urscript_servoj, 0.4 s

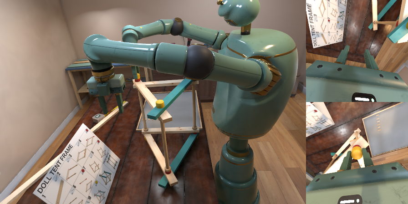R joints 115 7 -111 57 -96 109 17, 537 -65 443, 0 0 -100, -12 -99 0, 31. L joints 124 38 -120 59 -104 119 -113, 535 357 484, 0 0 -100, -100 -2 0, 46. Torso joints 546. Base. Camera 289 935 825, 16 -86 -48, -99 -11 -12
servoj([2.0142, 0.1194, -1.9306, 0.9875, -1.6695, 1.9089, 0.2954]) # right
rq_move(184) # right
servoj([2.1624, 0.6564, -2.0909, 1.0329, -1.8163, 2.0741, -1.9726]) # left
rq_move(148) # left
set_torso([0.546])
set_base([0.000, 0.000, 0.0000])

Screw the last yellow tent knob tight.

servoj([2.0029, 0.1275, -1.9094, 0.9945, -1.6944, 1.9183, 1.2546]) # right
rq_move(255) # right
set_base([0.000, 0.000, -0.0001])
